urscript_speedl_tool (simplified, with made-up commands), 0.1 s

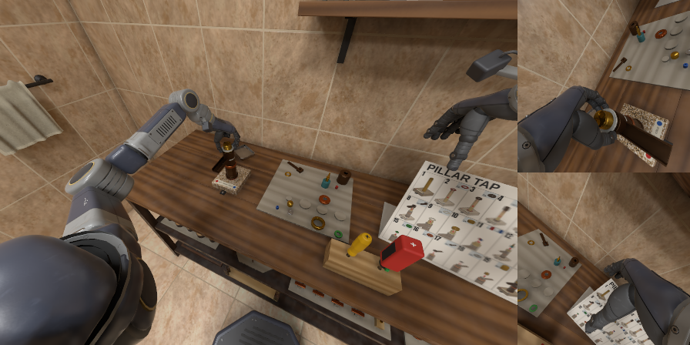R 402 225 310, 0 100 0, 31 0 95, 96, tips 15 -12 123, 21 106 124, 4 106 125, -13 107 122, -28 104 102. L -126 417 578, -4 100 6, -86 0 -51, 43, tips 16 -17 125, 24 -74 125, 6 -74 125, -10 -43 55, -22 -42 51. Base. Head 18 44. Camera 613, 0 70 72, 100 0 0

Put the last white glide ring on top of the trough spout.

right: speedl(in_tool([0.000, 0.000, 0.000, 0.00, 0.00, 0.00]), a=5)
right: rq_move(0)
right: set_thumb([0.000, 0.000, 0.000])
right: set_index([0.000, 0.000, 0.000])
right: set_middle([0.000, 0.000, 0.000])
right: set_ring([0.000, 0.000, 0.000])
right: set_little([0.000, 0.000, 0.000])
left: speedl(in_tool([0.005, 0.001, 0.024, 0.00, 0.00, 0.00]), a=5)
left: rq_move(181)
left: set_thumb([0.000, 0.000, 0.000])
left: set_index([0.000, 0.000, 0.000])
left: set_middle([0.000, 0.000, 0.000])
left: set_ring([0.000, 0.000, 0.000])
left: set_little([0.000, 0.000, 0.000])
set_base([0.000, 0.000, 0.00])
set_head([0.00, 0.00])
